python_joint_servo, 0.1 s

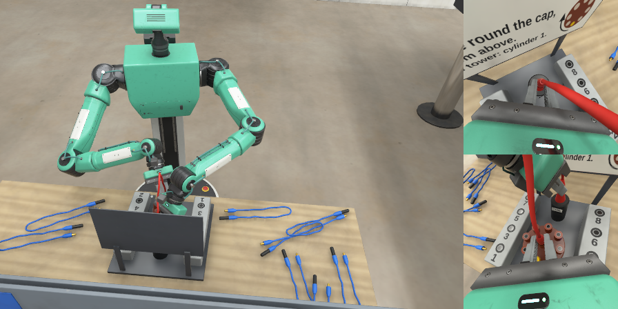R joints 53 24 -61 115 22 -87 54, 616 -28 143, 71 19 -68, 26 -97 1, 15. L joints 82 15 -86 70 81 -53 3, 762 -56 145, 36 -47 -80, -79 -61 0, 15. Torso joints 659. Base. Camera 1588 13 1219, -73 16 -66, 18 98 4
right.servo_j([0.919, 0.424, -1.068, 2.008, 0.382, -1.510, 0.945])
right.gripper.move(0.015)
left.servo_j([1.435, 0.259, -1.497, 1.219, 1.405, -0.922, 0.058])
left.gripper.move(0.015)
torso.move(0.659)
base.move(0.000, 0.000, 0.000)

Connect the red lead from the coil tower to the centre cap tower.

right.servo_j([0.915, 0.418, -1.072, 1.974, 0.414, -1.505, 0.931])
right.gripper.move(0.000)
left.servo_j([1.423, 0.235, -1.504, 1.174, 1.421, -0.933, 0.033])
left.gripper.move(0.000)
torso.move(0.656)
